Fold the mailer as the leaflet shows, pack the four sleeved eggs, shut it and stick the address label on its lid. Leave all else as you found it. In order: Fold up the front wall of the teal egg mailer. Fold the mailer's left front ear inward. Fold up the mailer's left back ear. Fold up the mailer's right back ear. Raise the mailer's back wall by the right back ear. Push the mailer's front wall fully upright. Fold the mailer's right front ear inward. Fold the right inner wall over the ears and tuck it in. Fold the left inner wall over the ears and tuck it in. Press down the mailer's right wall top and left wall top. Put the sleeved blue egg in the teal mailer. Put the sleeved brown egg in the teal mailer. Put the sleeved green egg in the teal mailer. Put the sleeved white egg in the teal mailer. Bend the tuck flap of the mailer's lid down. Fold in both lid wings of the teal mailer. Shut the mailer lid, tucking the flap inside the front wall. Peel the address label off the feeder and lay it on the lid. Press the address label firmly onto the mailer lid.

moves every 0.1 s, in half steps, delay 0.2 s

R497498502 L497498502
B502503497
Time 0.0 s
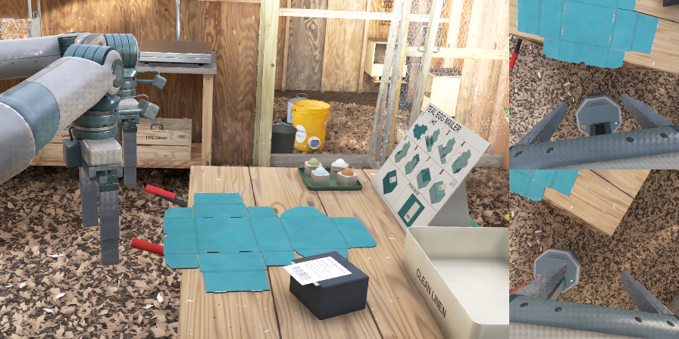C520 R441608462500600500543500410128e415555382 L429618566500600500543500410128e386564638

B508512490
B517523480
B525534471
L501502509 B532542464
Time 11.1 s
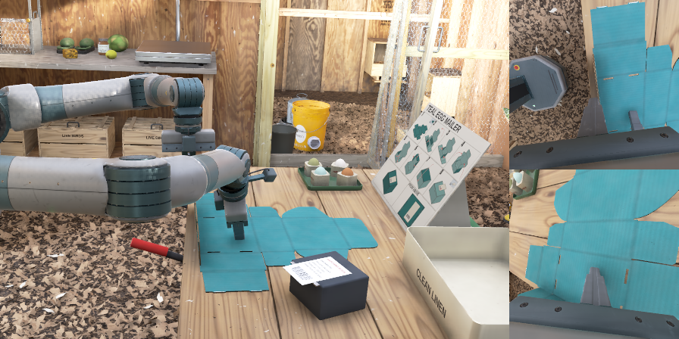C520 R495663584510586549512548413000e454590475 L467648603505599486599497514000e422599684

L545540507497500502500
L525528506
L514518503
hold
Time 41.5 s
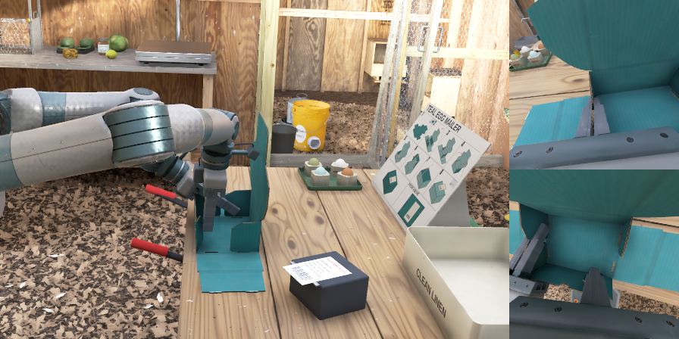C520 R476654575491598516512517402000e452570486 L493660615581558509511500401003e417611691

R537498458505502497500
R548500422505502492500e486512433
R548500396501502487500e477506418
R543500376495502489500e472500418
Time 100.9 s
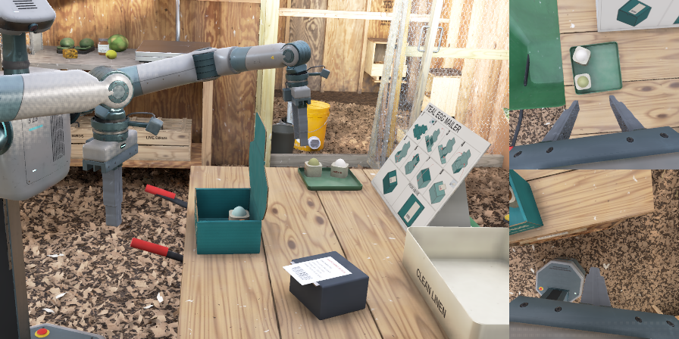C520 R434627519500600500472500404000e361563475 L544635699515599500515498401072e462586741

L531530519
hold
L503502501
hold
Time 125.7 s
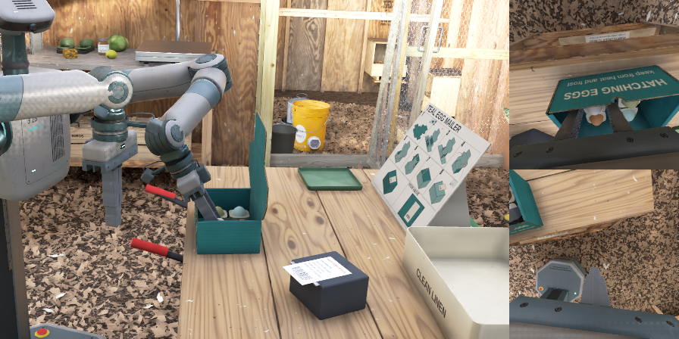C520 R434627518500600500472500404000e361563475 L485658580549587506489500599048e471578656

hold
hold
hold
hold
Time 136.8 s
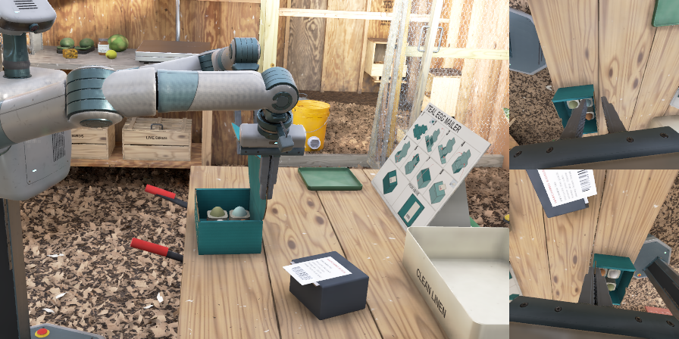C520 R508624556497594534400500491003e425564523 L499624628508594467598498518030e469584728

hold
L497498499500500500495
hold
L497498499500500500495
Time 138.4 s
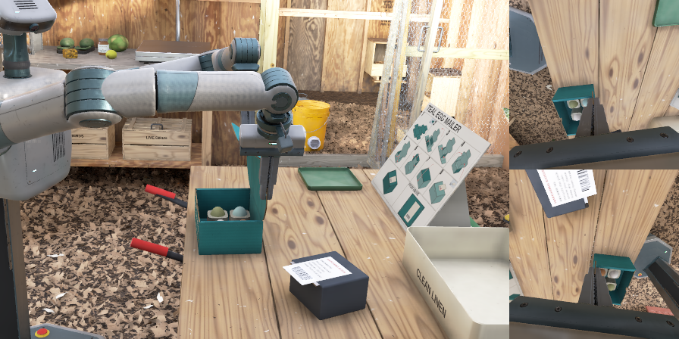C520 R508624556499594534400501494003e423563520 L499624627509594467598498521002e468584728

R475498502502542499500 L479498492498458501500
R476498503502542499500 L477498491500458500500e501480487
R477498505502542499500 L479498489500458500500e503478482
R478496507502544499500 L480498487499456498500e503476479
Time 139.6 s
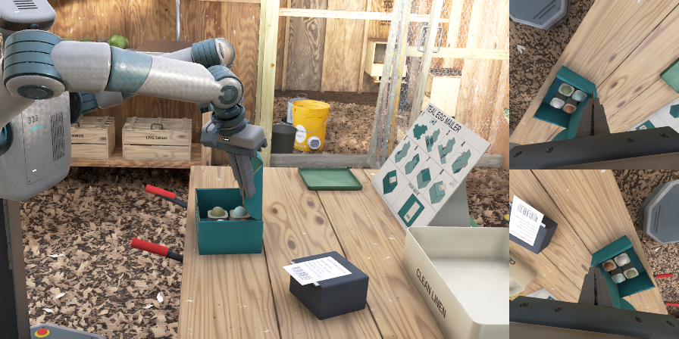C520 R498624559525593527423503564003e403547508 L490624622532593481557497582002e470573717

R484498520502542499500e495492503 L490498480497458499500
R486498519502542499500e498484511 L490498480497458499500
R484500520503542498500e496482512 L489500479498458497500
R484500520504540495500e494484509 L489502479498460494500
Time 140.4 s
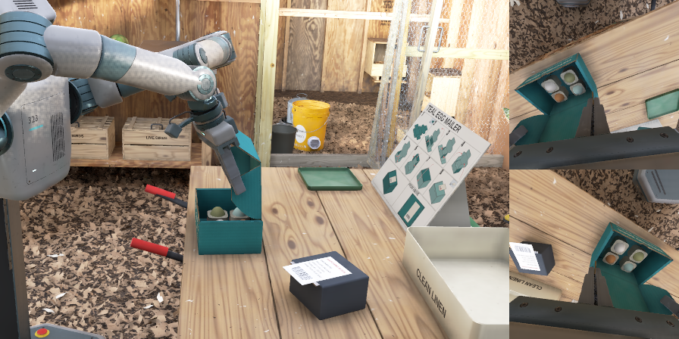C520 R494625564540591513465502594003e398540510 L487625616541591498509498600002e471566699

R484508520508534483500e501504497 L487510480496466479500
R483512518509530480500e502512489 L486512481497470476500e490472435
R480520510509518473500e498532466 L481518486500482469500e483458435
R476526503506508465500e494556442 L476526492503494463500e473446432
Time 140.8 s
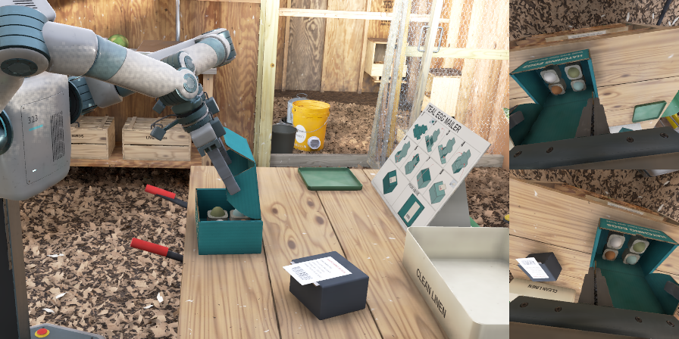C520 R491626567551586506488500599003e397539510 L485626612550586507486500599002e471563688

R471538499504498462500e495580428 L471536495505502459500e474452424
R468546499503494460500e499594427 L467544497506506461500e477472415
R474548500502494466500e504596439 L472546497506506465500e479484411
R481544503502494473500e508586452 L477542498506506472500e475486416
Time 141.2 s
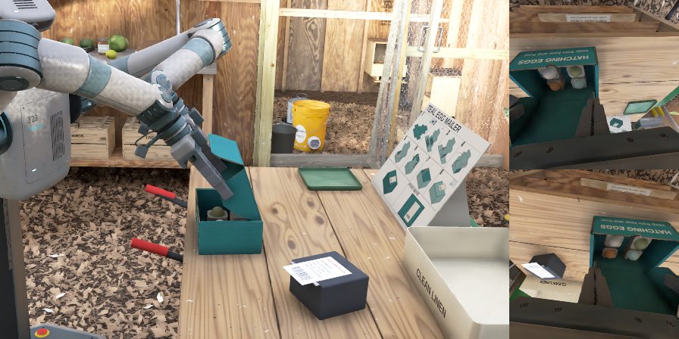C520 R487631567568573506493498600003e395550499 L482631611568573511481502598003e466555676

R489530505501496483505e509558473 L487528499507504484505e482488441
Re507530489 L493514500503502493513e490492469
hold
L495498503
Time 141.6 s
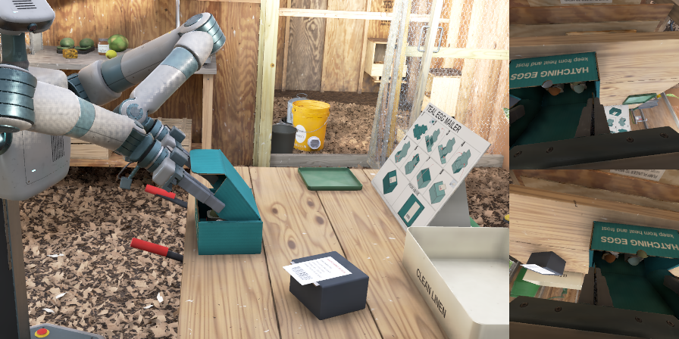C520 R484637567579561509491497600003e396561492 L479637610579561512483502599015e463552664

L482488502
L466474498
L452462495e468458480
L447458495503502501500e454436479
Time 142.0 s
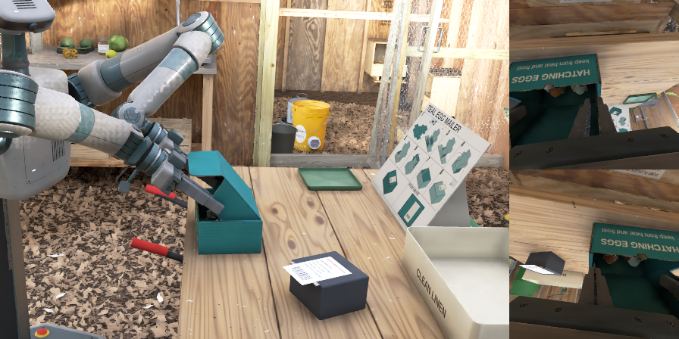C520 R484637567579561509490498600003e396561492 L477637610578561512483502599016e462551663

L459460507506512506500e461440510
L471464521509522511500e480454551
L481466533512530516500
L485466540516536518500
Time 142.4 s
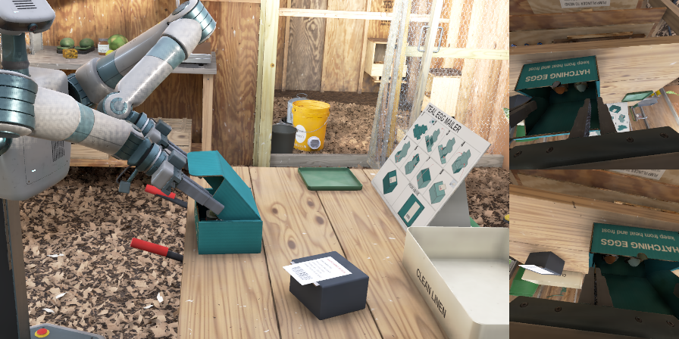C520 R484638567579561509490498599003e396561492 L469630610578562510487500599016e455541664

L485462540516538518500
L482462540516540518500e509496622
R500500500 L481462541516540518500e507504623
L483464541517540520500
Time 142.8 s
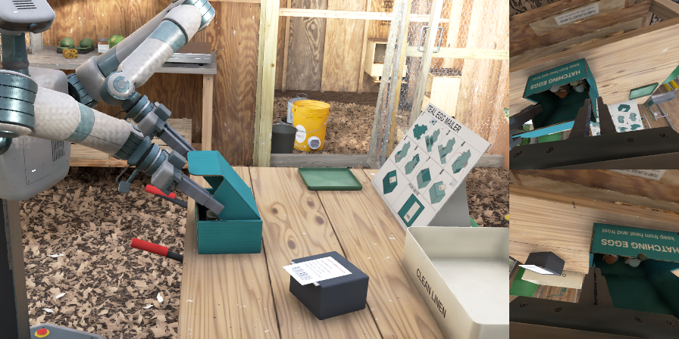C520 R484638567579561509490498599003e396561492 L467624616572569500509491599016e456537683

L489466535517538520500
L493468526516538521500
L499474513514538522500
L504478502512538523500
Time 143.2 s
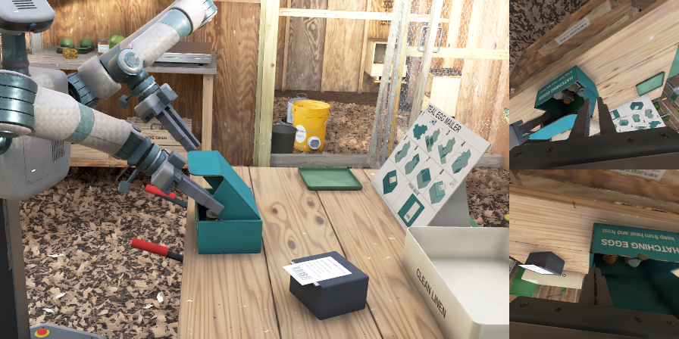C520 R484638567579561509490498599003e396561492 L464618622563577491533483593016e455538702

L508482495513538525500
L512484493513538525540
L512484493513538525540e510528531
L510484494513538525540
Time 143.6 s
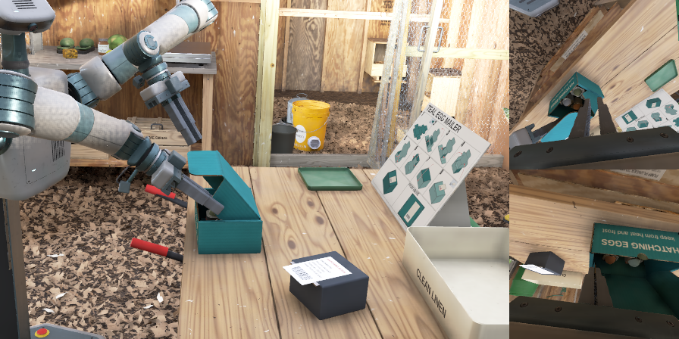C520 R484638567579561509490498599003e396561492 L465615622548586485555483581016e457543713

L510482494513538525540
L510484494513538525538
L512482493512536523500
L510482494510536524500
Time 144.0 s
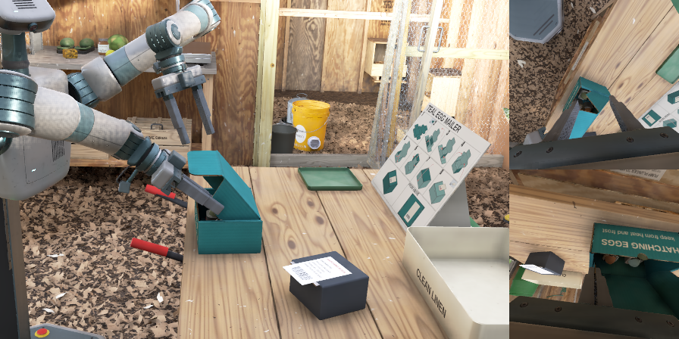C520 R484638567579561509490498599003e396561492 L467612621531594484574487565095e459548716

L510482494512536523500
L510482496513538525500
L510482496513538525500
L510480496513538525500
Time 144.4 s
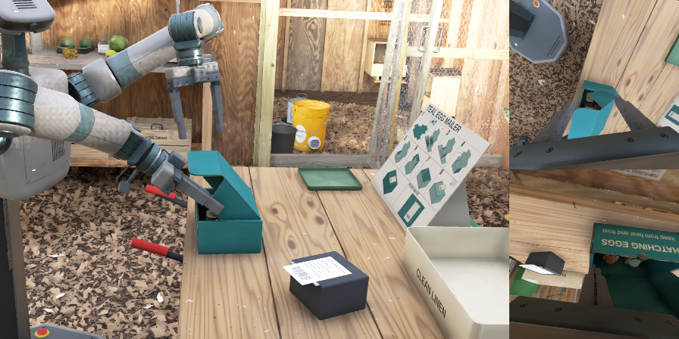C520 R484638567579561509490498599003e396561492 L469609620514598486588494547095e462552713

L511482495513538525500
L514486489512536523500
L519500459510530520500
L525516427508524516500e521516395
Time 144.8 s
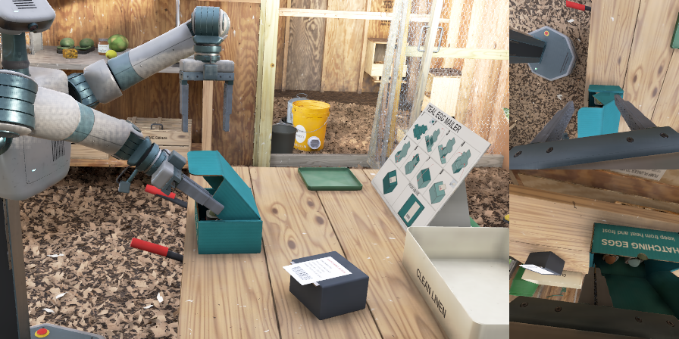C520 R484638567579561509490498599003e396561492 L471606619496600492596506526095e465555706

L528534402
L529542392
L525540401
L521534418
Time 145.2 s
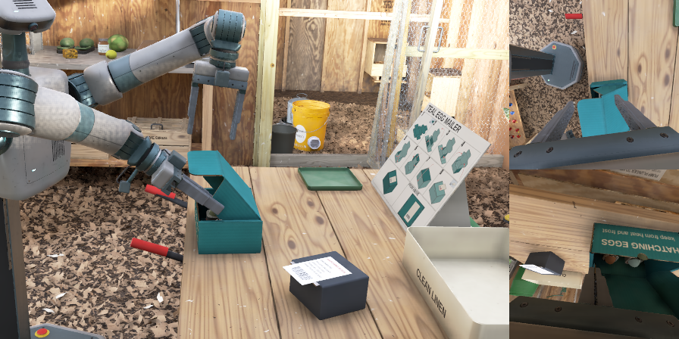C520 R484638567579561509490498599003e396561492 L476609607486599498598514513095e469558688

L513522449
L504510476499500498500
hold
hold
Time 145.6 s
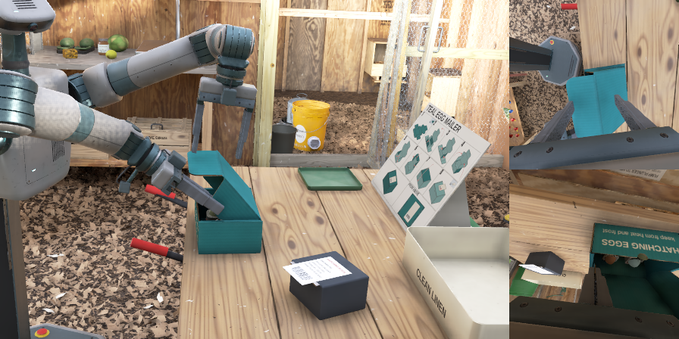C520 R484638567579561509490498599003e396561492 L479615594486599499598514513095e469561676

L499498503
hold
hold
L499498503
L500498504
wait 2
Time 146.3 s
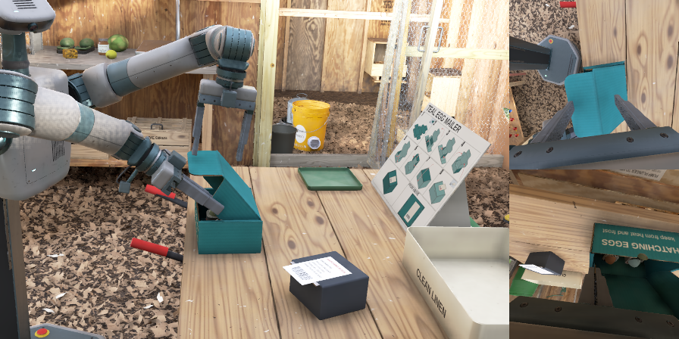C520 R484638567579561509490498599003e396561492 L480615593486599498598514513095e469561676

hold
R498500501500500500490 L503514508
R498500501500500500511 L506526510500502500500
L506524510
L503512505
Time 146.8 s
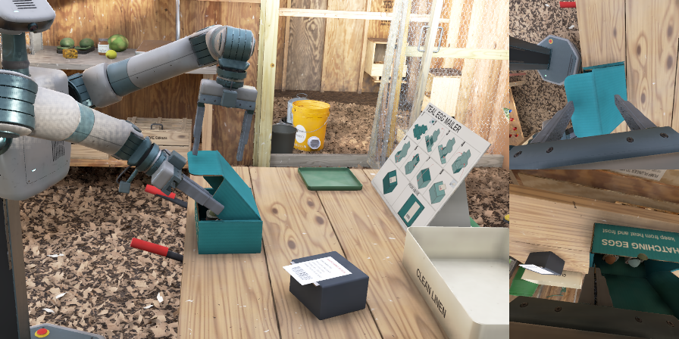C520 R484638567579561510489498599002e396562492 L480616594486599498598514513095e470562677

R499496503
R495494503
R482484502e491504494
R465472501e478506483
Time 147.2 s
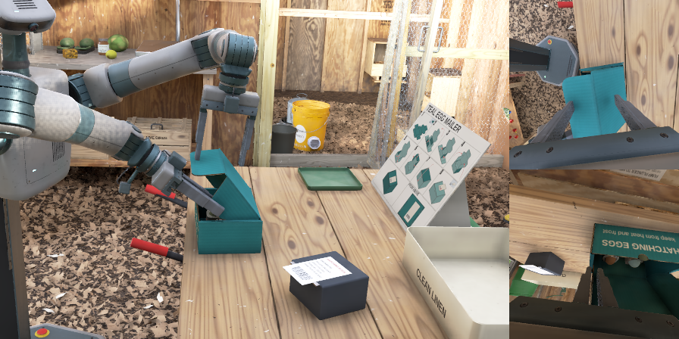C520 R484638567579561509490498599014e396562492 L481619595486599498598514512095e470563678

R451462500500502500500e470502479
R449460494e464492480
R466472469501500502500e449496471
R492488446504498507500
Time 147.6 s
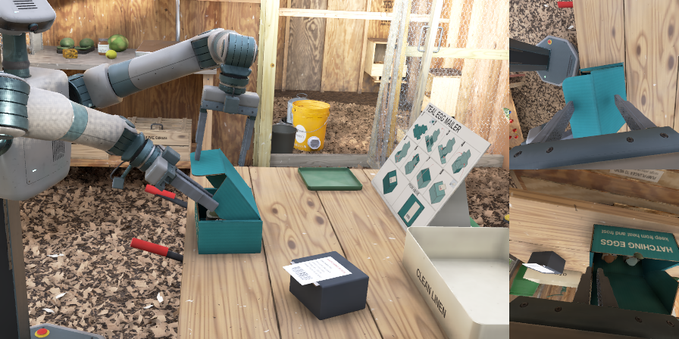C520 R478634567579561509490498600014e391561489 L481619595486599498598514512095e470563678

R514506447511496517500
R526512470519494526487
R531512492523492533500e494490502
R531510504525490536500e509498506
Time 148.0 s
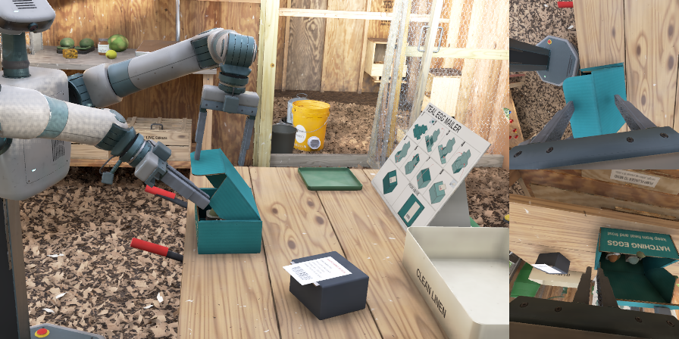C520 R477632559575565512489494599014e382561484 L481618594486599498598514512095e470563678

R530510507528490537500
R529510508528490537500
R527510509527492535500
R525512513525492532500
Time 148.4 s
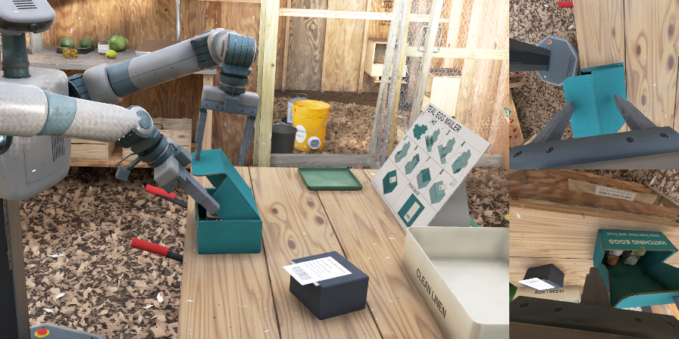C520 R483635558559576527487476596000e384561485 L481619595486599498598514512095e470563678

R516524521519494523500
R505536527514496515500
R499538524
R498532515501498502500e519512507 L498502504
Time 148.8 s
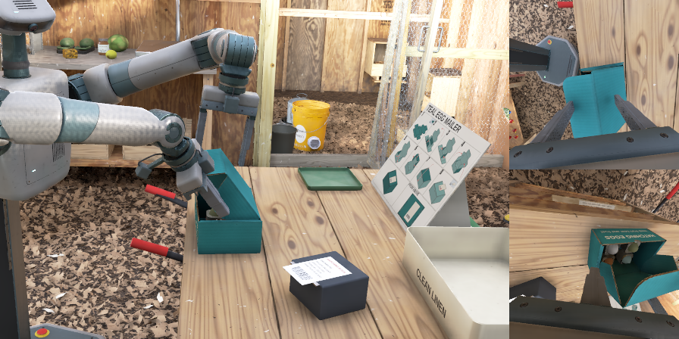C520 R487638560543581540489461591000e390567486 L481619594486599498598514512095e470563678

R497526507 L495514503
R498522504 L492530503499500498493
R497518502 L492542503501500494500
L497546502502500489482
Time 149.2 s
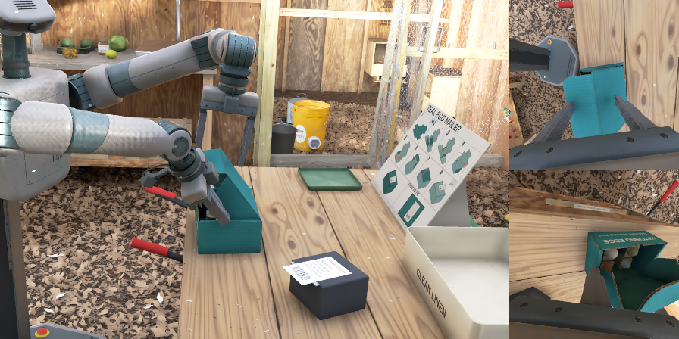C520 R487643563542581542488459591000e391568486 L481620595486599498598514512095e471564678

R497518502499500503500 L503540501502500480500
L506530501503500475493
L506520501502500470500
L504516502504500469490
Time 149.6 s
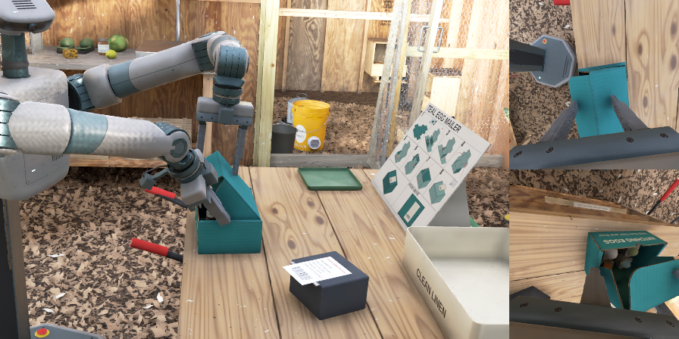C520 R487643563543580542488459590000e391569486 L480627594494600499599506512072e471565679

L504514502503500467494e487470494
L502514503503500467496
L502516503503500467494
L499518503506500468496
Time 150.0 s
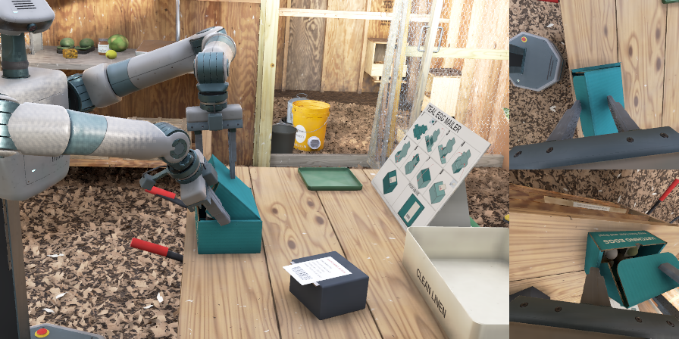C520 R487643563543580542488458590000e391569486 L481630594512599501598488512066e469560678

L499520503506500468500
L497518502504500469500
L497512502
L498506501501500490500
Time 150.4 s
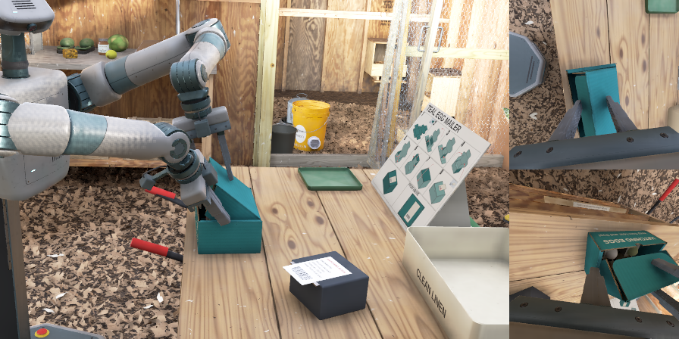C520 R487643563543580542488458590000e391569486 L480633594531595504594468512057e467556675

hold
L501502502500500500494
hold
hold
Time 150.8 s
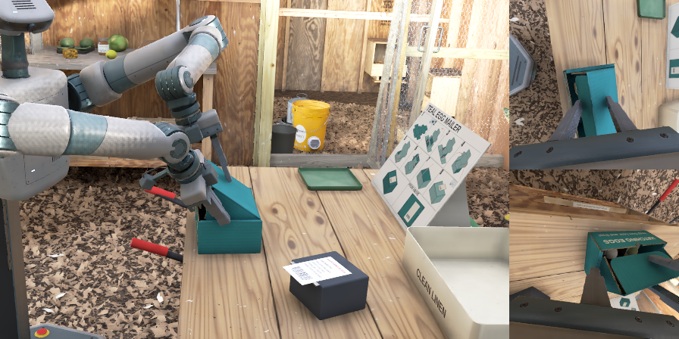C520 R487643563543580542488458590000e391569486 L480634594538592505592462512057e466555674

hold
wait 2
L494510502502500492500
L491518501503500482500
L488524500503500482503
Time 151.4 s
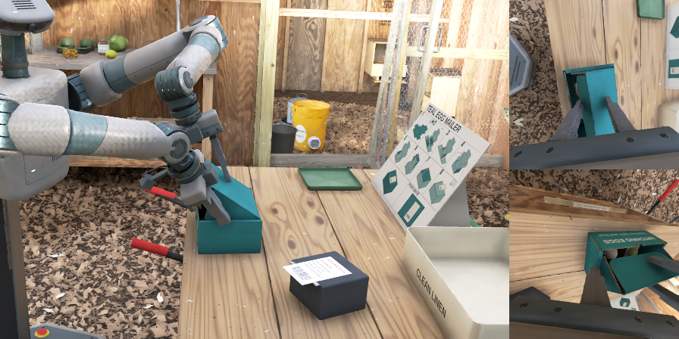C520 R487643563543580542488458590000e391569486 L480634594538592505591461512053e466555673

L486524500502500489505
L487518501500500504500
L488512500497500518500
L488508500495500527500
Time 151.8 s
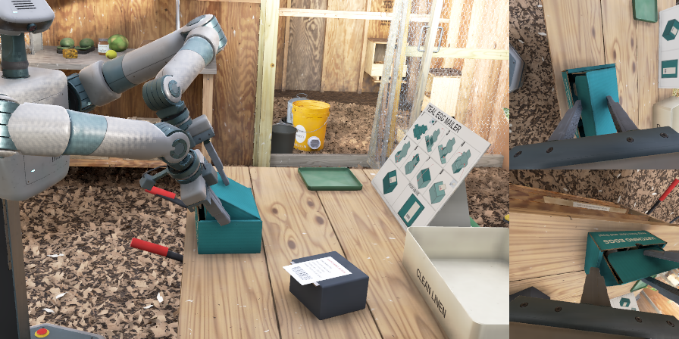C520 R487643563543580542488458590000e391569486 L478637594547588506587452511060e465555669

L491506501496500531500
L491508501496500531500
L491506501496500531503
L491508501494500532500
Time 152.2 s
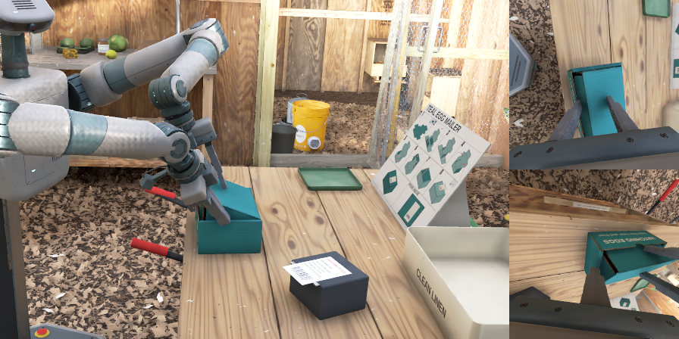C520 R487643563543580542488458590000e391569486 L477639594535594505593465512060e468558673

L491510501494500532504
L494510502496500531500
L494512502498500530500
L497508502497500521500
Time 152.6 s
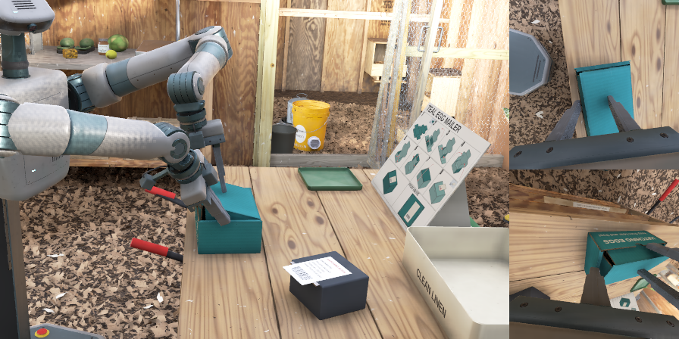C520 R487643563543580542488458590000e391569486 L475640594517598502598482512064e470564677

L497506502
L498502501499500506500
hold
hold
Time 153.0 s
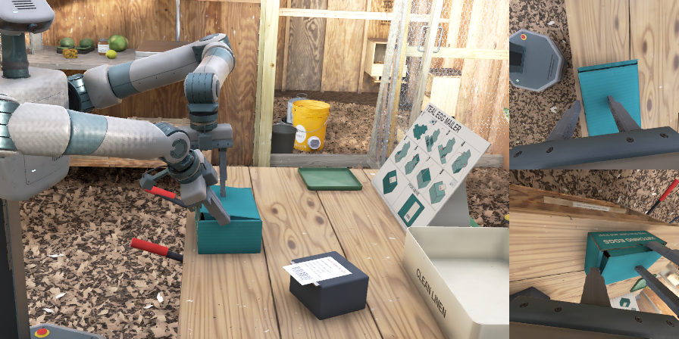C520 R487643563543580542488458590000e391569486 L475641594507600500599493513064e472567678

hold
L499510503499500506500
L499516503499500510500
L498522504498500515500
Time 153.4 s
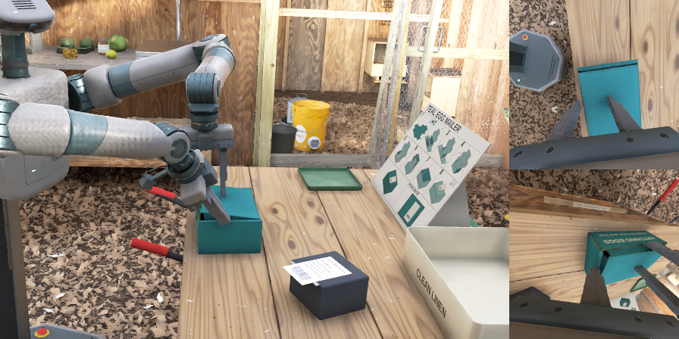C520 R487643563543580542488458590000e391569486 L475641594506600501599494513064e472567678

L499522503498500515500
L499516503
hold
hold
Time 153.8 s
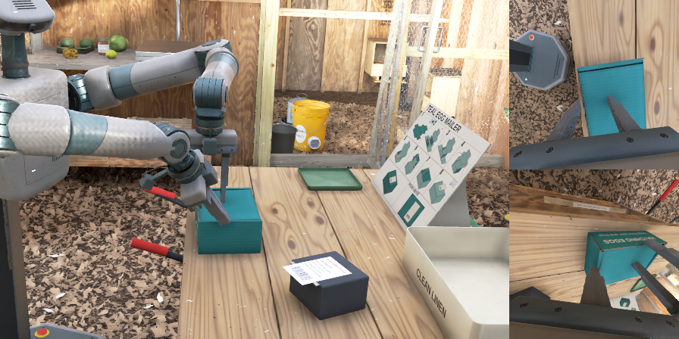C520 R487643563543580542488458590000e391569486 L475644594499600500599502513064e473571679

R498502501 L499480503
R498486501 L499452503e492474498
R497466502 L499426503499502503500e488462500
R497442502 L497414507498506501500e487458501
R495424503 L495424522498520501500
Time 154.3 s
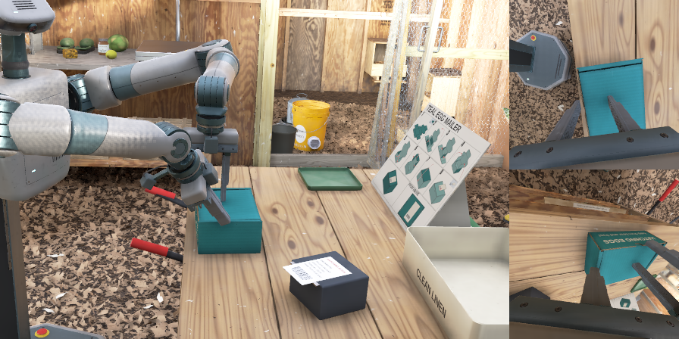C520 R487642562542581542489459590000e391568486 L475640594498600500599502513064e472568679

R501422502500500500536 L498438539500534500500
R523450495 L503460557500544500500
R547484489 L505476568499546498500
R563526484 L506488574497546499500
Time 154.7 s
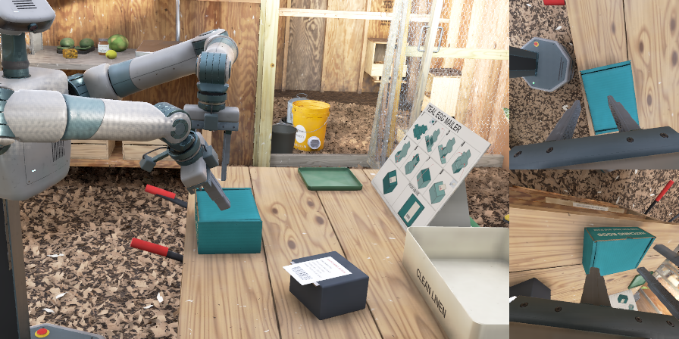C520 R487630562542581542489459591021e390564487 L475628597497600500600503500064e471563684

R563546484 L506496577499548498500
R543540489 L504500578500548500500
R520522494 L504500578500548500500
R504504500 L504500578500548500500e496516569
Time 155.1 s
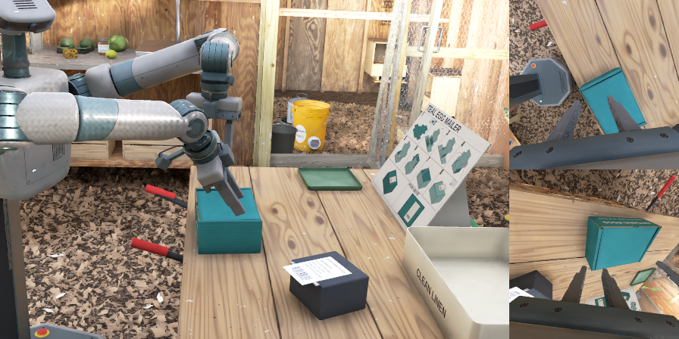C520 R497634560541581542489459590036e397569489 L476626610498600499596501472064e471566696

L504498578500548500500e494518570
L504500578499548498500e493520568
L503500576500546500500e492522566
L504502578500546500500
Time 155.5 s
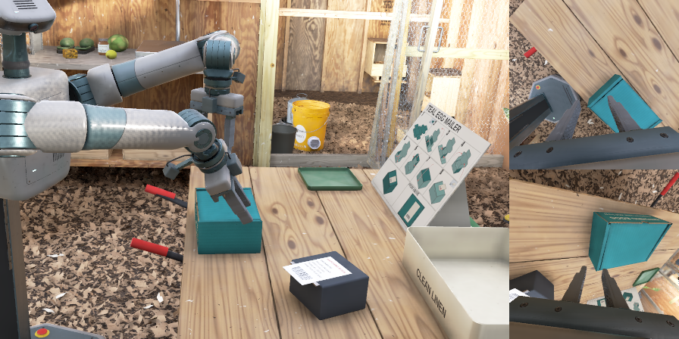C520 R499636559541581542488459590036e397570489 L477626623498600499584501446064e470569709

L503500576500546500500
L503500576499548498500
L505500575499548498500
L504502578502548499500
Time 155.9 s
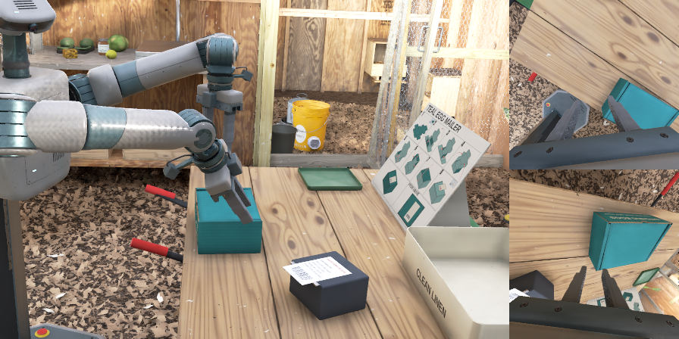C520 R499636559541581542489459590036e397570489 L478626636498600499566500425064e468572721

L505500575502548499500
L505500575502548499500
L505500575500548500500e476522563
L503500576500548500500e473520562
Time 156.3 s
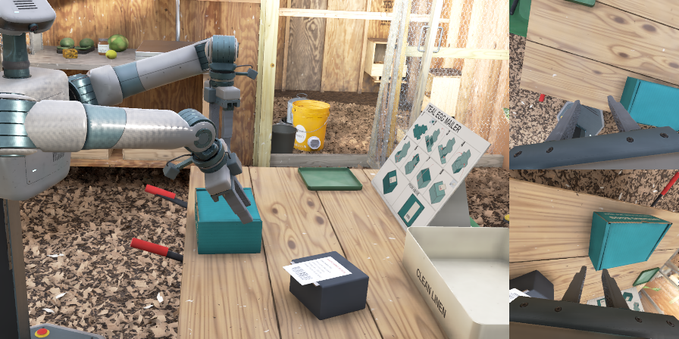C520 R499636559542581542489459590036e397570489 L479626649499600499541500409064e465577732

L504500578500546500500e470518561
L503500576502546499500
L505500575501546497500
L505500575501548497500
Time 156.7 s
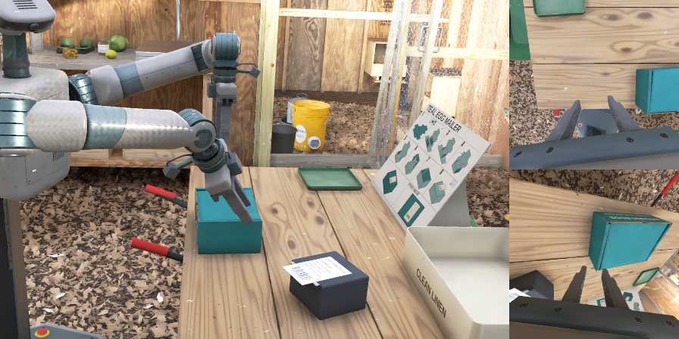C520 R499636559542581542489459590036e397570489 L480627662499600499514499401064e459580744

L505500575502548499500
L503500569502544499500
L502500560502538499500
L500498538500524500500
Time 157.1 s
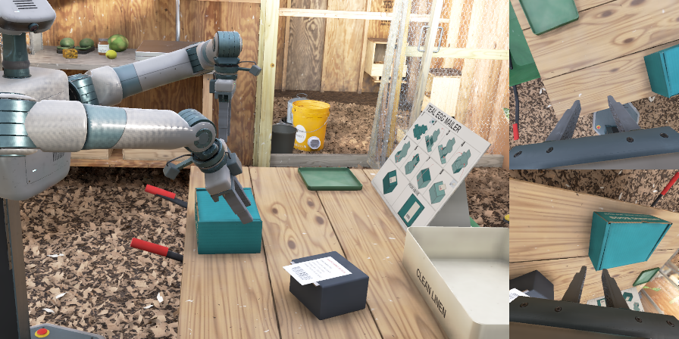C520 R499636559541581542489459590036e397570489 L481627675500600499486499401064e454584753

L498498520500512500500
hold
hold
hold
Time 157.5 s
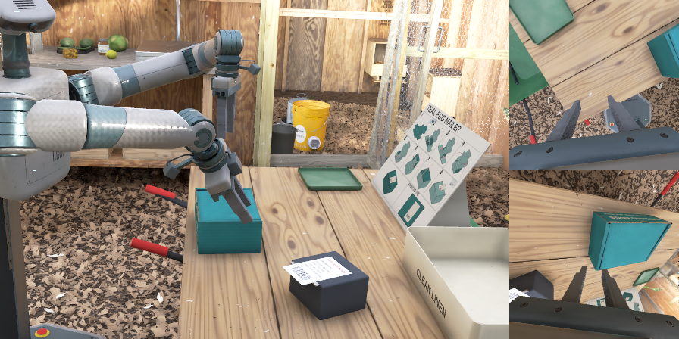C520 R499636559542581542489459591036e397570489 L482627681500600499472499404064e451585756

hold
hold
hold
L498498497
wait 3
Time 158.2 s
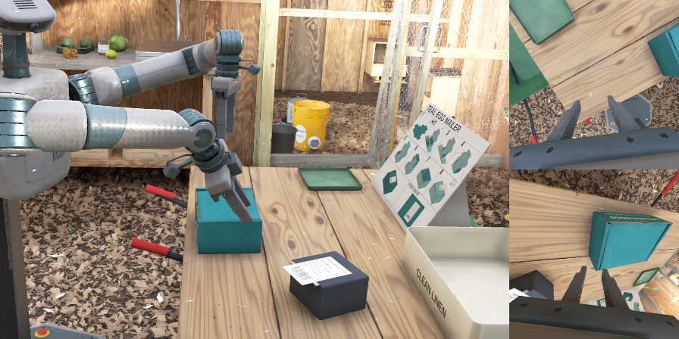C520 R499636559541581542489459591036e397570489 L482627681500600499472499404064e451585756

hold
B496498496
B486492485
R494496499499500498500 L493496497 B474487472
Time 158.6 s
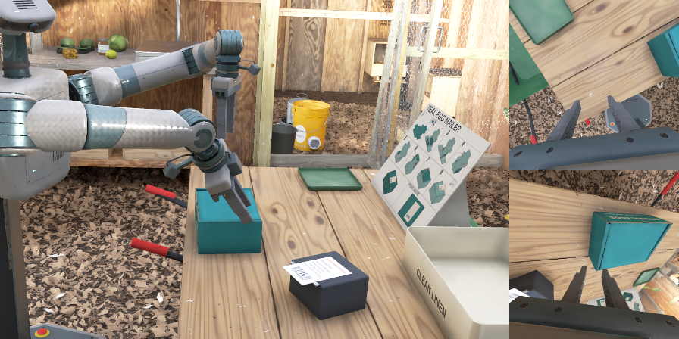C520 R499636559541581542489459591036e396570489 L482627680500600499472499404064e451585756

B469484467
B475487473
B488494487
R512508504499500503500
